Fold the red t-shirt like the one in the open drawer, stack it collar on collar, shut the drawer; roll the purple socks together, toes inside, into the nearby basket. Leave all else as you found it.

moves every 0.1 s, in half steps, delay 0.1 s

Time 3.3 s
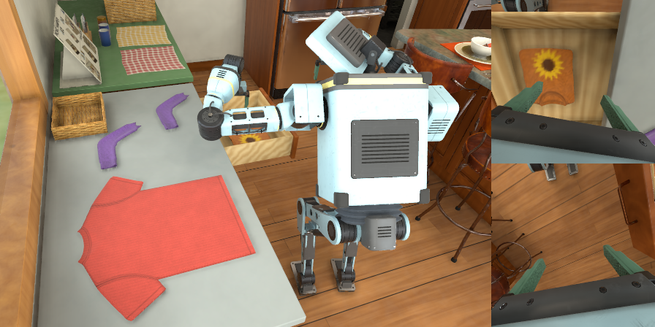C541 R611710656499600500401499489110e683680639 L499724600500600501401500488110e481694529

hold
R500496500 L500496500
R500484500e499484498 L500486500e501494502
R500470500e500470494 L500472500e501482502
R499460498e499458492 L500460500e501470502
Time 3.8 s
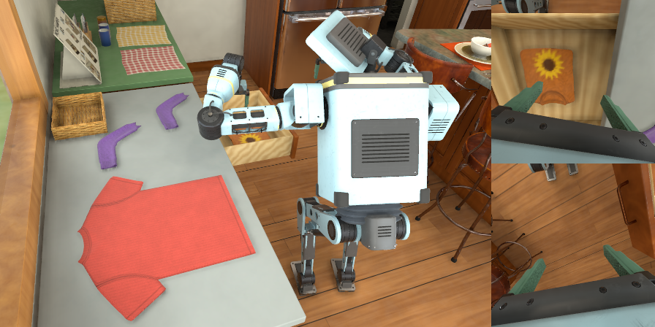C541 R611707657499600500401499489110e683676638 L499720600500600501401500488110e481693529

R499452498e499452492 L500452500e501462502
R500446500502500499500e497448492 L500446500500500500500e499456503
R500452500e497454492 L500452500e499462503
R500464500e500464494 L500464500e500468500
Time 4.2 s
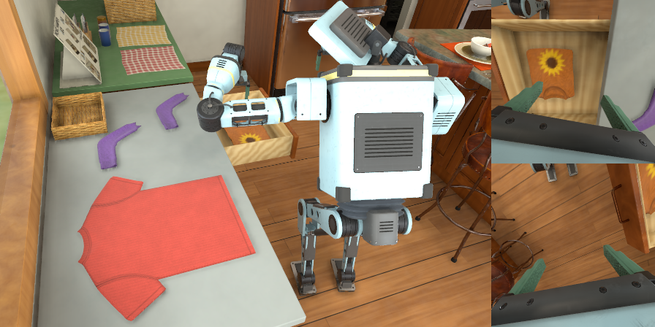C541 R611695656499600501401499489110e682665636 L499709600500600501401500488110e481684530

R500460500e500460494 L501462502e500462500
R500456500e500456494 L501458502e500460500
R500456500e499454492 L500456500e499458498
R500456500e499454492 L500456500e499456498
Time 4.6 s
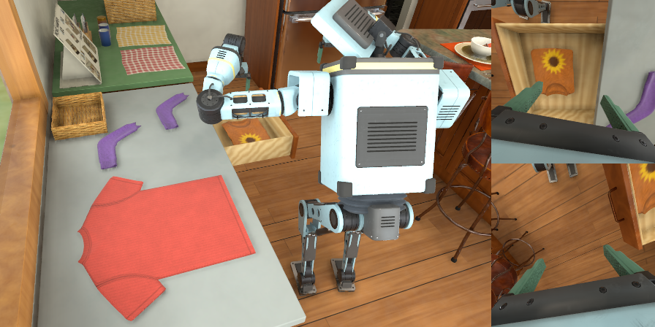C541 R611686656499600501401499489110e682656635 L499700600500600501401500488110e481675530

R500458500e500456494 L500458500e499458498
R500464500e500462494 L500464500e501464497
R501462502e499458492 L500462500e501460497
R501460502e499454492 L500458500e501454497
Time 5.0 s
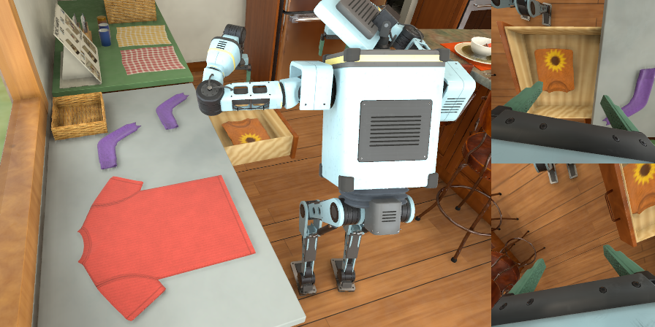C541 R611677656499600501401499489110e681646633 L499691600500600501401500488110e481666530

R500468500e501458491 L500466500e501456496
R500482500498500501500e500472494 L500480500e501470496
R500496500e499490498 L500494500e501488497
R500502500 Le501500502
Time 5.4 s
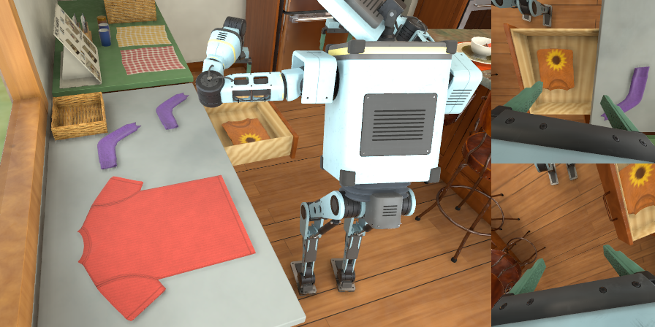C541 R611673656499600500401499489110e681640632 L499686600500600501401500488110e481659529

hold
hold
R500496500
hold
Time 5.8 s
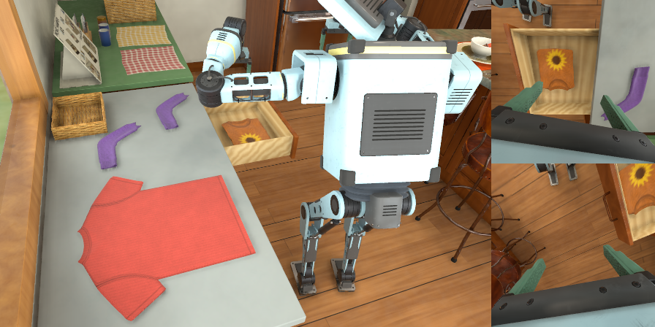C541 R611673656499600500401499489110e682640632 L499686600500600501401500488110e481659530

L500500500 B500500503
B500501508
B500502514
B499503519
B499503526
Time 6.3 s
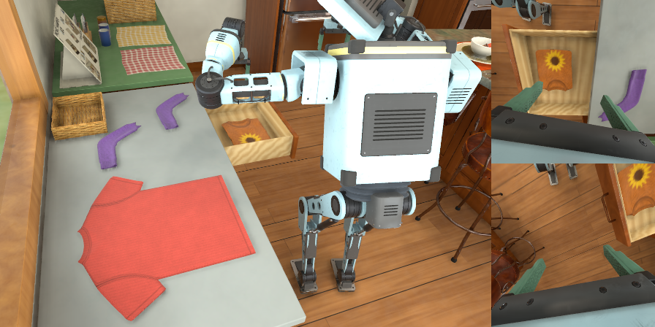C541 R606673656499600500401499486110e677640634 L496686596500600501401500485110e480659524

B499504531
B499505537
B499505542
B499506547
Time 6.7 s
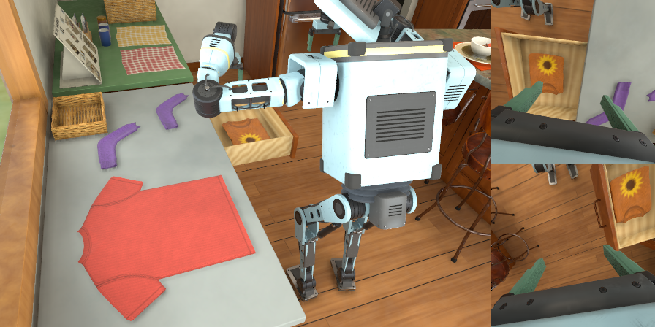C541 R591673652499600500403499476110e662640638 L488686581500600501403500475110e480659506

B499507552
B499507557
B498508561
B498508565
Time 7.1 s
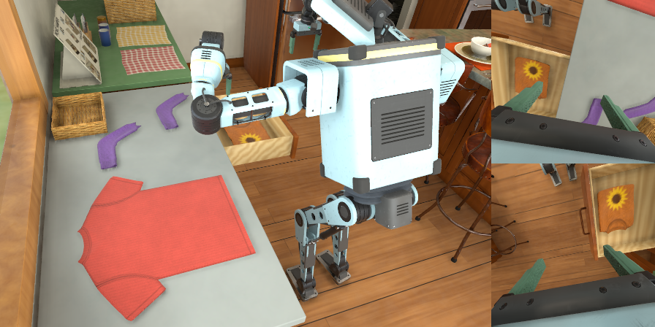C541 R568673643499600500408499460110e640640641 L477687556500600501409500460110e482660480

B498509569
B498509572
B498509575
B498510577
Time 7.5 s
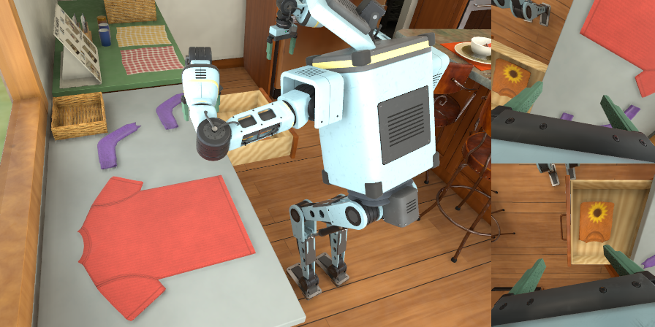C541 R540673626499600499419499441110e610640639 L471686522499600501419500441110e492660447

B498510579
B497510581
B497511582
B498511582
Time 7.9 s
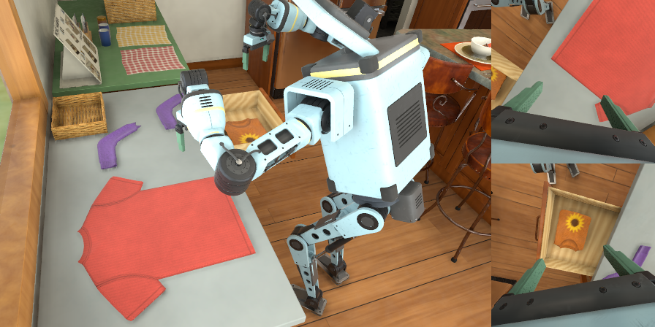C541 R514673600500600499436499423110e579640629 L473686481499600501436500423110e512660414

B498510584
B497510584
B497511583
B497511583
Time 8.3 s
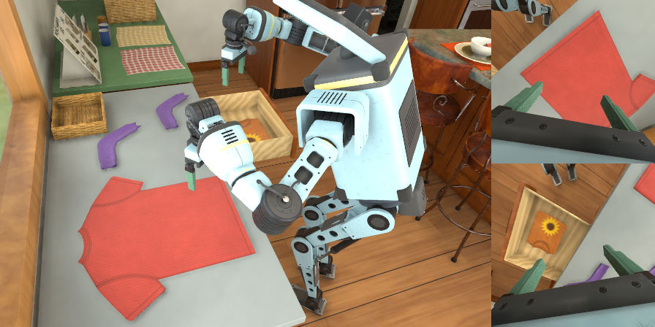C541 R495673566500600499458499409110e549640611 L485686441499600501458500409110e540660386

B498510581
B498510579
B498510577
B498509574
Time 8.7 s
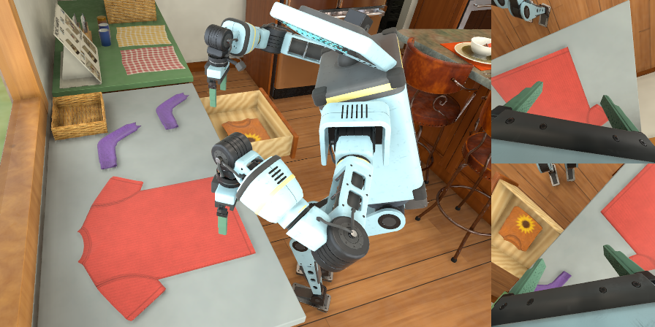C541 R485673530500600499482499402110e527640587 L506686406499600500482500402110e572660367

B498509573
B498509569
B498508565
B498508561
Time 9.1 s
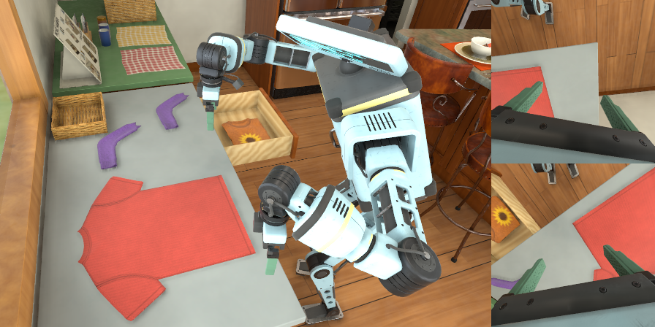C541 R484673497500600499504499400110e512640563 L531686381499600500504500400110e604660357

B498507557
B499507552
B499506547
B499505542
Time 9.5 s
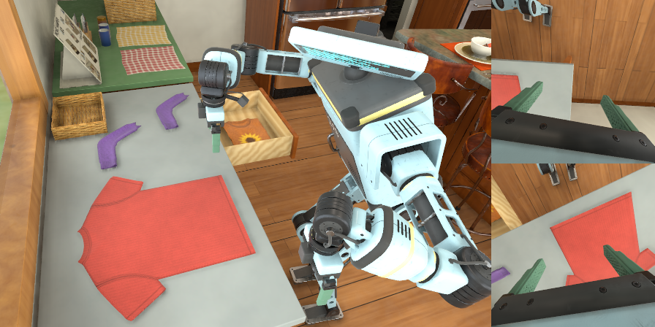C541 R488673472500600499521499402110e505640542 L555686365499600500521500402110e629660355

B499505537
B499504531
B499503526
B500503520
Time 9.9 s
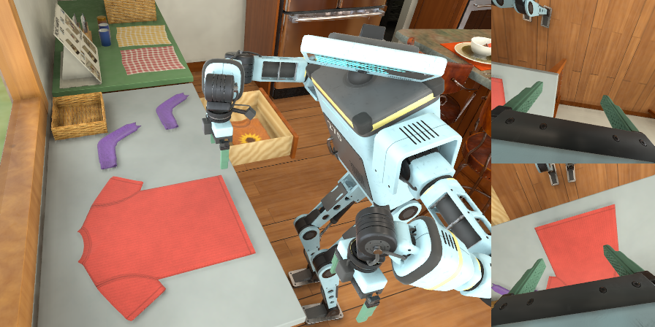C541 R493673456500600499531499405110e502640529 L571686358499600500532500405110e645660355

B500502515
B500501509
hold
hold
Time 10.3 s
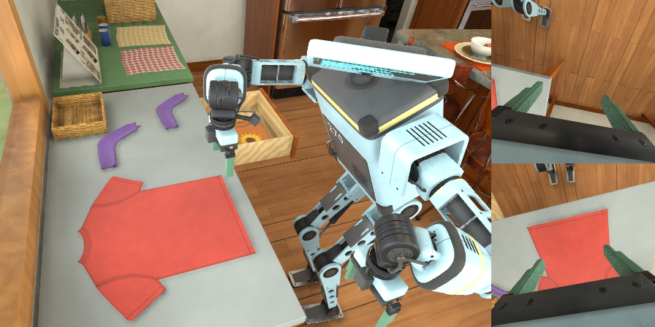C541 R495673450500600499535499406110e502640525 L577686355499600500535500406110e649659355

hold
hold
hold
B501500500
B509500499
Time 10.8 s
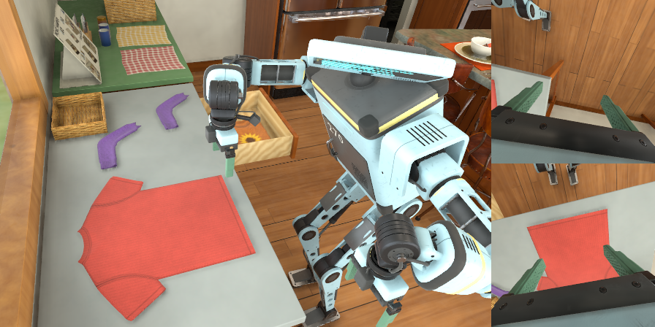C541 R495673451500600499535499406110e502640525 L576686356499600500535500406110e649659355

B521500499
B534500498
B545500498
B554501497
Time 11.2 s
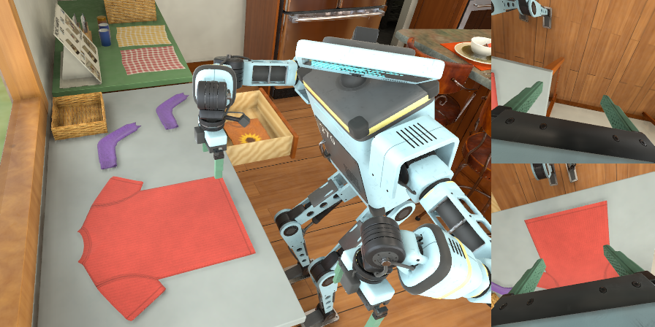C541 R482673447500600499534499406110e489640521 L563686351499600499535500406110e635659350

B559501497
B562500496
B561500496
B558500497
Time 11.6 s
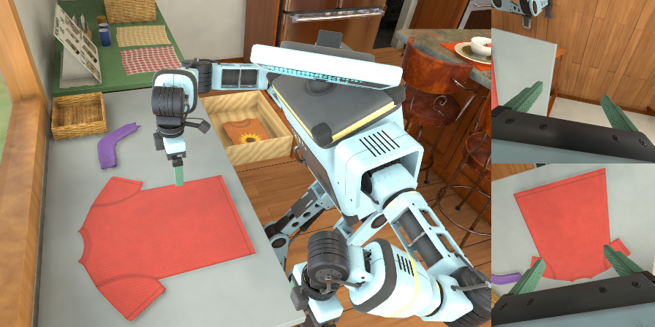C541 R456673438500600499533499406110e464640513 L536686342499600500534500406110e609659341

B552500498
B544500498
B533500498
B520500498
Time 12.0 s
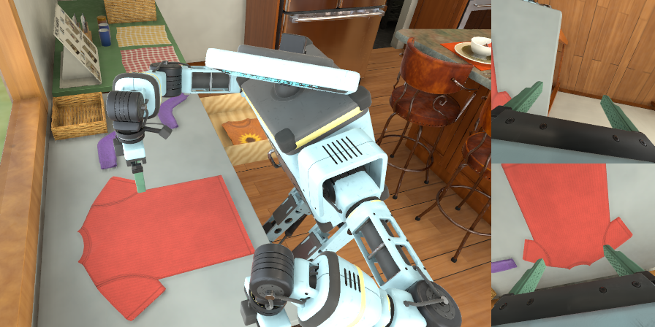C541 R436673432501600499532499405110e445640507 L515687335499600500533500406110e589659334

B508500499
hold
hold
hold
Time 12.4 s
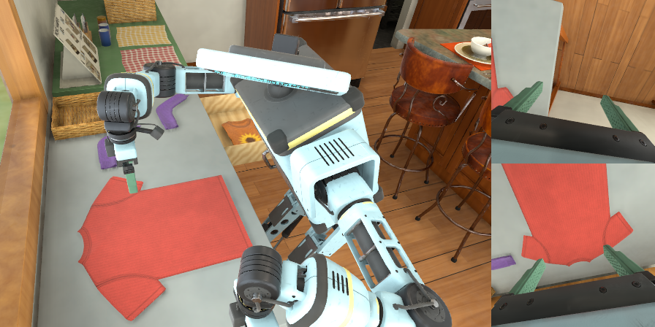C541 R435673432500600499532499405110e444640507 L515686335499600500533500406110e587659333

hold
hold
hold
hold
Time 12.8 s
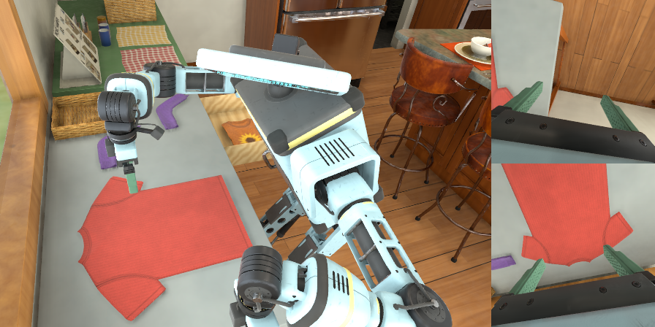C541 R435673432500600499532499405110e444640507 L514686335499600500533500406110e587659333

R492500513500500500497e496492514
R481502530e493478536
R468506549500500500493e491474554
R461510564500500500486e488486565
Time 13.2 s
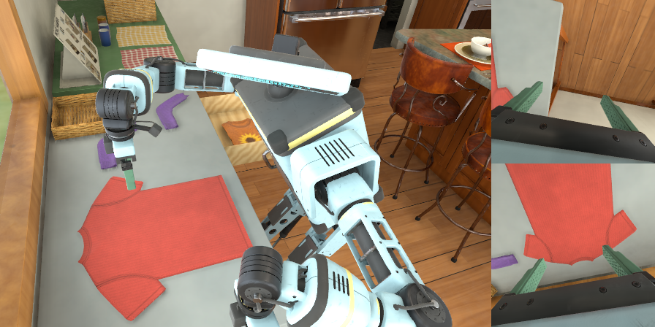C541 R431673438500600499532499405101e442636514 L514686335499600500533500406110e587659333

R456518574e487502568
R451524578502500499492e490514569
R450528576
R454538575502500499492
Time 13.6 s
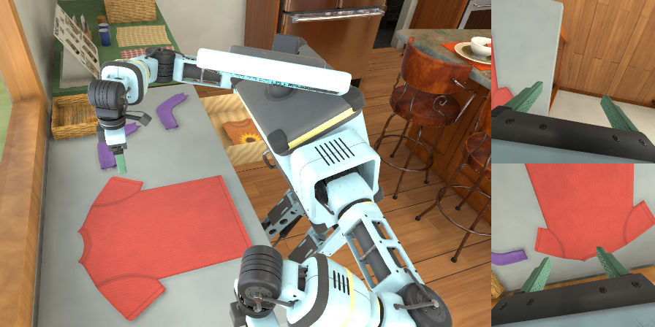C541 R420678455500600499532500405085e440639529 L514686335499600500533500406110e587659333

R458540569
R461542564500500500491
R464544557
R467548551500500500491
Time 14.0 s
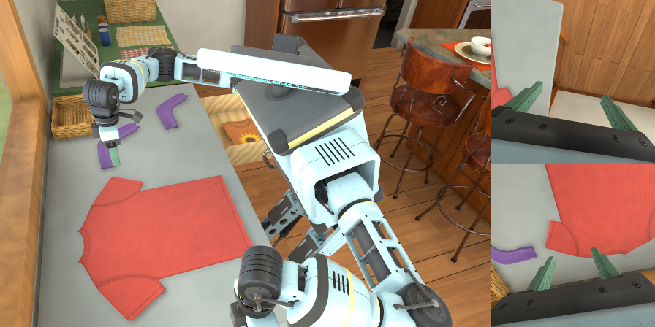C541 R411688469500600499532500405068e440644541 L514686335499600500533500406110e587659333

R470556548
R471564546502500499492
R474574543
R477580537500500500493
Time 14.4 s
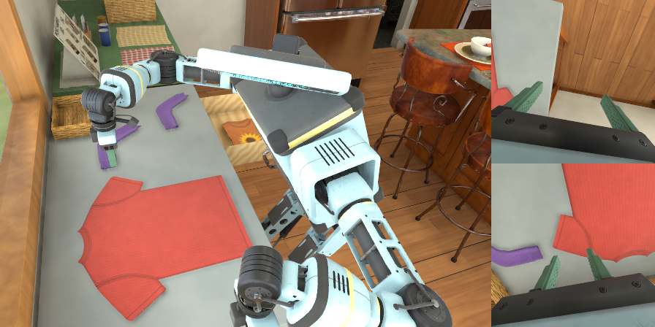C541 R404702479500600500532500405050e441651548 L514686335499600500533500406110e587659333

R481580532
R485572524500500500496
R491556516
R495538510
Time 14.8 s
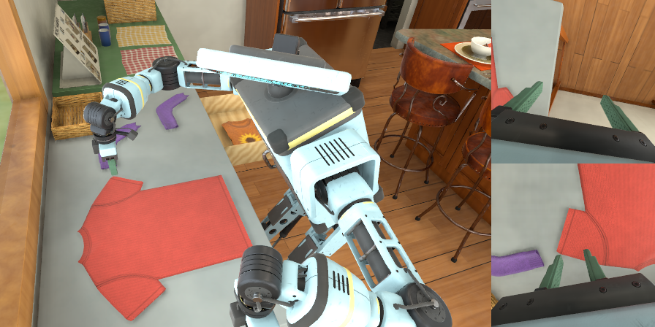C541 R401718485501600500532500405039e442659551 L514686335499600500533500406110e587659333

R498520505
hold
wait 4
R500500500 L500504500502498499500
L499508503503496501500
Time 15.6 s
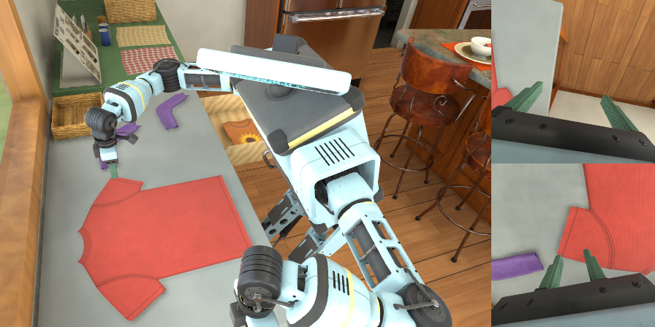C541 R401720485500600500532500405039e442660551 L514686335499600500533500406110e587659333

L496514506505494502500
L495520510510492503500e497524503
L494526513511490502500e499536504
L489530517514488504500e496540506
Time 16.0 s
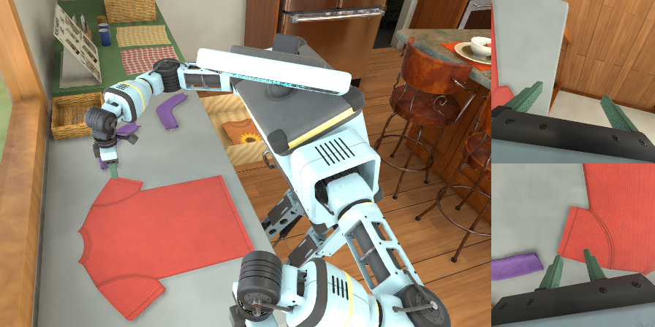C541 R401720485500600500532500405039e442660551 L513690337498600505538506408110e587664334

L484534522516486505500e492544507
L480538528518484504500e491552510
L474542534520484504500e482554510
L466544543522486503500e477556512
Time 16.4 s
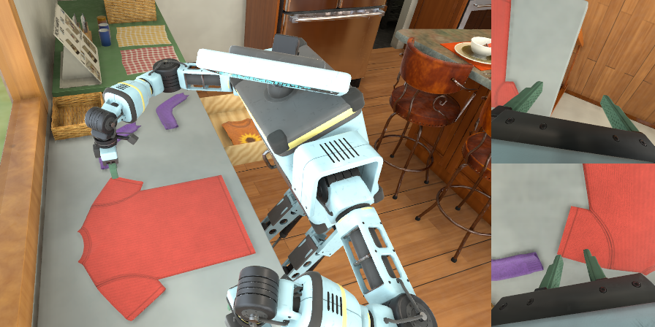C541 R401720485500600500532500405039e442660551 L509698342493598518548519414110e584675336

L459544554524486502500e469560515
L452540565526486502500e460564518
L443538574528488501500e450564521
L437532587528492501500e441562524
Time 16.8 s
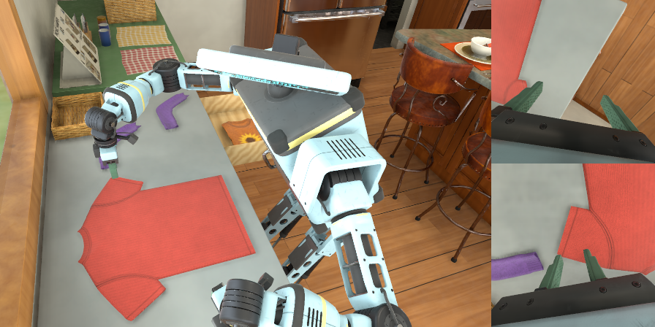C541 R401720485500600500532500405039e442660551 L500708355489593535556535425110e575689339

L432524597528494501500e431558528
L428516611527496499500
L426504623525500498500
L429494632522504497500e403536537
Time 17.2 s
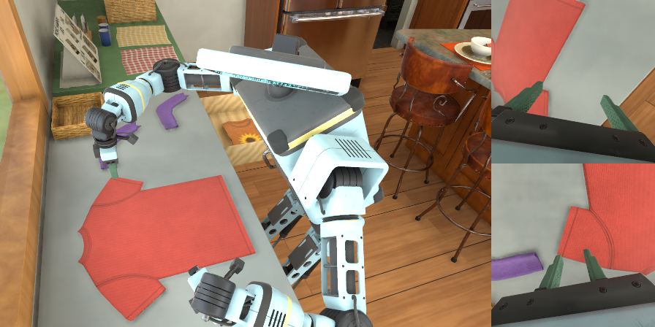C541 R401720485500600500532500405039e442660551 L484712378488584553559549436110e557701346

L433484639520508495500e397524539
L440476647517510494500e391514546
L451468654513514494500e388502551
L462462656506516494500e387490553
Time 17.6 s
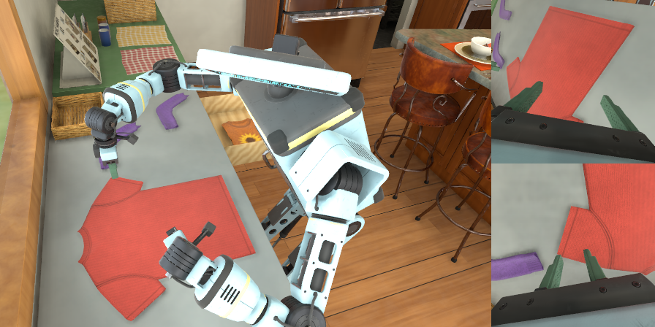C541 R401720485500600500532500405039e442660551 L470708409496576564557554439110e534704356

L474458654502516493500e388480557
L490460651498516494500e394470561
L505462646492518496500e401458563
L517468638487518498500e408450565
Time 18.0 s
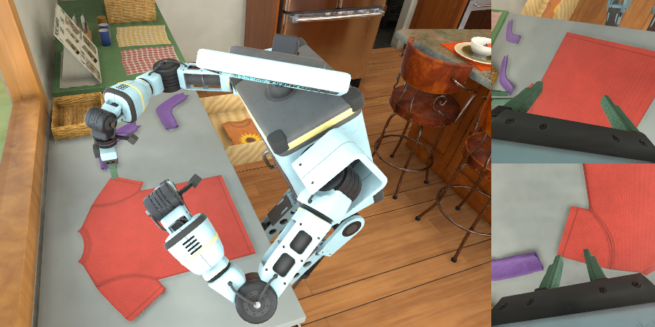C541 R400720485500600500532500405039e442660551 L466700443509577564551551431110e510697369

L527476628483516499500e415444567
L536486617479514501500e425440566
L541494602477512501500e436436566
L544502586476512504500e444434565
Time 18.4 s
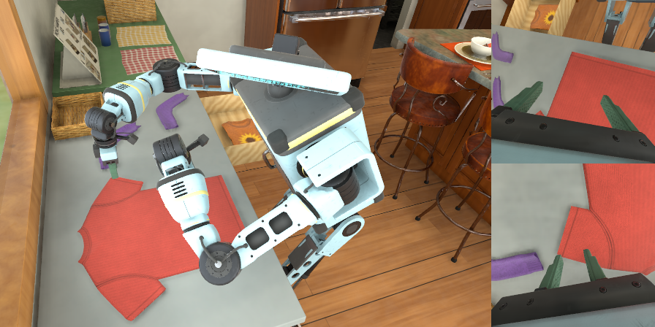C541 R401720486500600500532500405039e442660551 L472695471516585550543540419110e492684385

L544512574475510506500e454434564
L541518560473506507500e462438562
L539522546473504509500e471440556
L535526535476504510500e478446554
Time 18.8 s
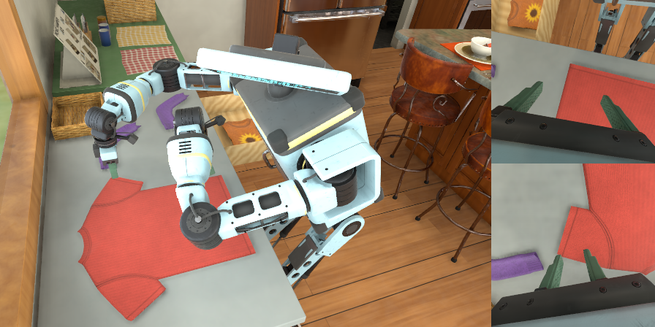C541 R401720486500600500532500405039e442660551 L482699486515594530536523410110e483670399

L528526526476504510500e484448552
L524528519478502510500e488454546
L519526513480500511500e491458543
L515524506482500510500e495466535
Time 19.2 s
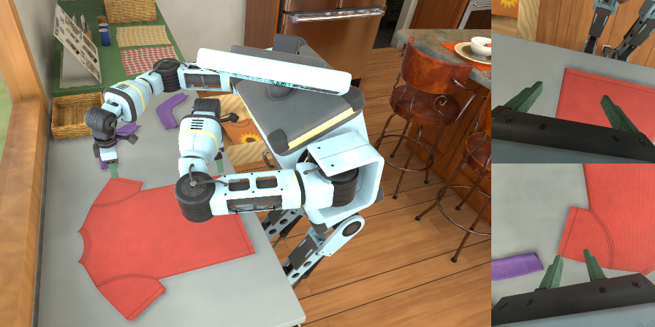C541 R401720485500600500532500405039e442660551 L488705492508599512533509406110e481659410

L510520503486500509500e498472530
L507516502490500508500e499476522
L504514501491500505500e499484517
L504508499493500504500e500490513
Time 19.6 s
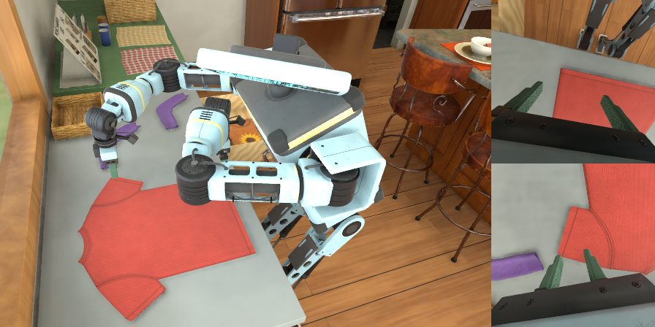C541 R401720485500600500532500405039e442660551 L490709492501600502533502406110e480654415

L502504499e500496506
Le500498500
hold
hold
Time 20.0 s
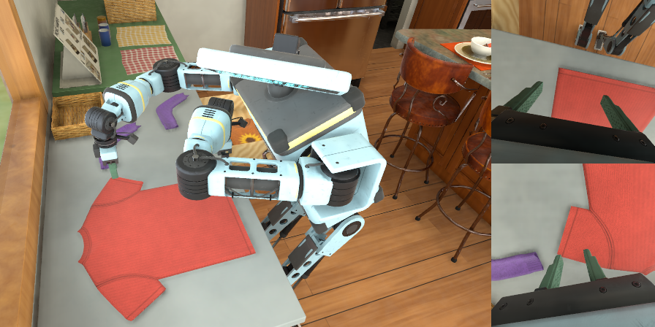C541 R401720485500600500532500405039e442660551 L490710492500600500533500406110e480653416

hold
hold
Le501522502
Le502540499
L500500500500500500485e503542503
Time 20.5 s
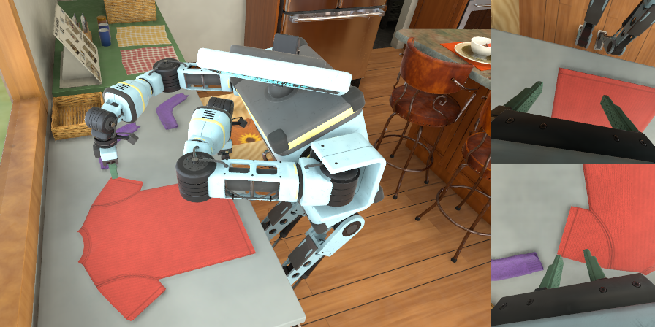C541 R401720485500600500532500405039e442660551 L490710492500600500533500406110e480657416

R498502501 L499504503e503530503
R498506501 L498514505500500500464
R498510501 L496522508
R496516501 L496530512499502498470
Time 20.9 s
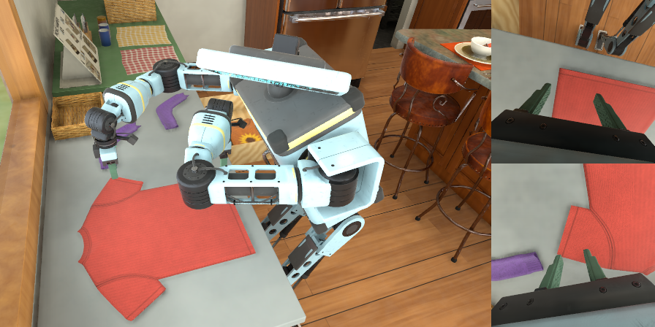C541 R400721486500600500532500405039e442660551 L489713493500600500533500406068e481662417

R496520501 L496534512e506528511
R496520501 L495536510500500500488e509542508
R496518501 L498536507e508540506
R496518501 L498536507
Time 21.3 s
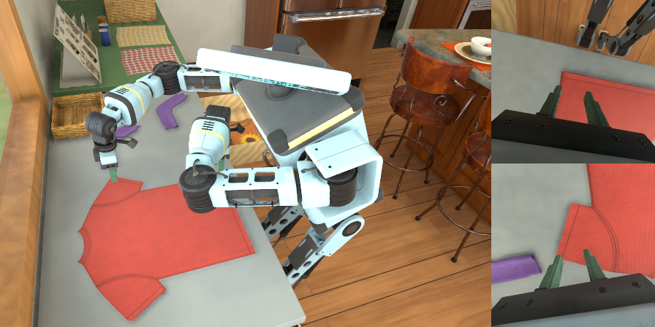C541 R399726486501600500532500405039e442662550 L489721496501600500532499405043e483670419

R496518501 L498536507
R496518501499498503500 L499536504
R496516501 L501530502
R498510501500500500500 L499522503500500500497
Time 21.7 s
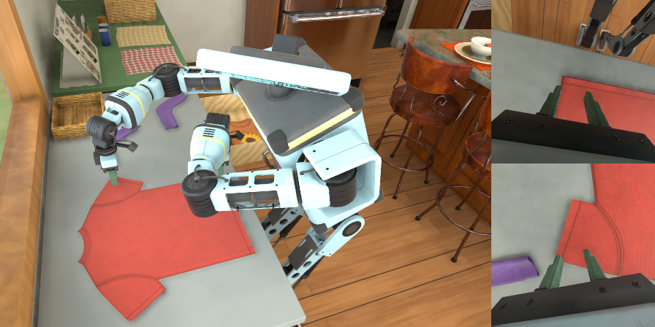C541 R398729486499600500533500406039e442664550 L488728497500600499532499405043e484674420

R498504501 L499514503
R500502500
hold
hold
hold
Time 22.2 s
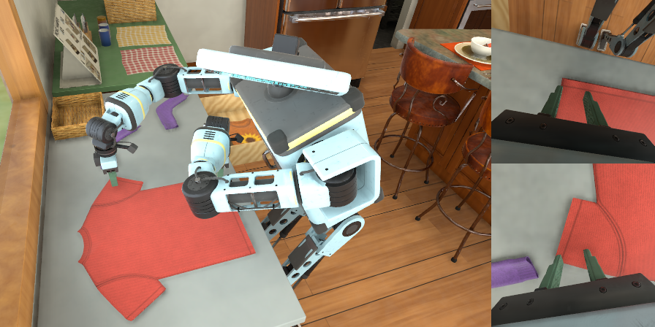C541 R398730486500600500533500406039e442664550 L488730497500600500532499405040e484675420

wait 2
R500504500 L500502500
R500506500 L500504500
R500506500 L500506500
R500506500 L500506500
R500506500 L500506500
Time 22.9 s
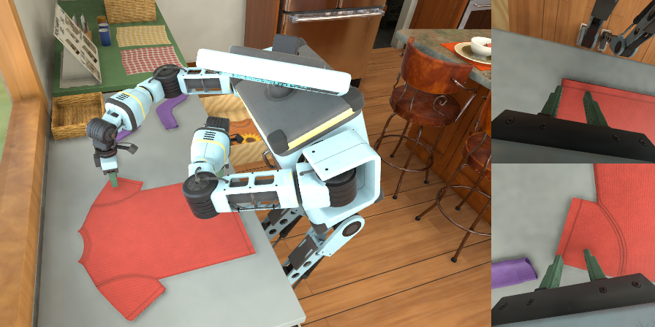C541 R398731486500600500533500406039e442665550 L488731497501600500532499405040e484675420

R500506500 L500506500
R500506500 L499506498
R500508500 L499506498
R500508500 L500506500
